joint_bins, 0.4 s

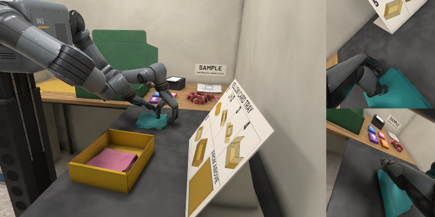R joints 65 24 -103 103 20 -45 71, 405 154 15, 0 -1 -100, 58 81 -1, 28, tips 58 103 74, 33 143 97, 6 153 101, -22 144 97. L joints 18 21 -31 99 17 -86 33, 539 133 32, -31 2 -95, -95 8 31, 37, tips 17 -20 124, 26 -73 124, 6 -73 125, -15 -73 121. Torso joints 705. Base. Camera 680 -813 444, -14 92 -35, 99 16 1

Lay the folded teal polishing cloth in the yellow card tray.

128 128 128 128 128 128 128 75 128 128 128 128 128 128 128 128 128 128 128 128 123 130 127 132 121 139 129 96 128 128 128 128 128 128 128 128 128 128 128 128 128 128 128 128
